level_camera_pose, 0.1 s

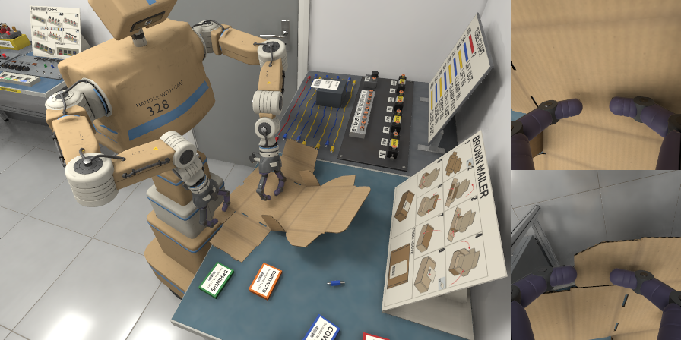R -169 789 632, 26 97 2, 55 -17 82, 31, tips 0 -26 132, 0 21 131. L -5 783 690, 1 91 -41, 63 31 71, 25, tips 0 21 130, 0 -20 130. Base. Camera 1643, -5 69 73, 100 8 0
R458697408526597502555483582031t500500500i500500500 L499696423501591459563531571025t500500500i500500500 B500500500

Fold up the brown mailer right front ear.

R459694409528596505555480581016t500508498i500501500 L498698423499590457562534570027t500503503
